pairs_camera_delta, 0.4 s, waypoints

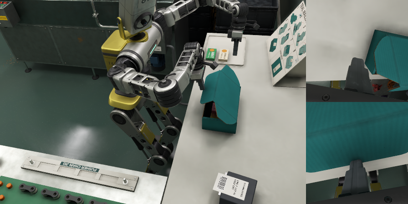R 228 -69 1331, 30 71 63, -27 70 -66, 0. L 410 -245 1436, 2 88 47, -29 46 -84, 0. Base. Camera 1072, -11 -70 -70

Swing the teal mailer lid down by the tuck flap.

R: position x=-24 y=+12 z=+12 rotation rx=+0.0 ry=-0.2 rz=+0.2 | L: position x=+0 y=+1 z=+0 | base forward=+0 left=+0 turn_left=+0.0
